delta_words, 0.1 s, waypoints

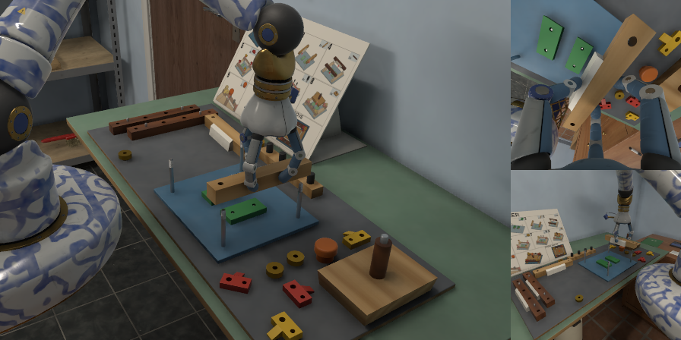R 29 473 784, -5 100 1, 56 4 -83, 52, tips 0 -32 147, 30 18 147, -31 18 147. Base. Camera 609, 2 51 86, 100 -3 0

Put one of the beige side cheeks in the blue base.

R right 4 down 7 near 5 tipaway 0 close 16t500518494i502490499m498491499 B500500500
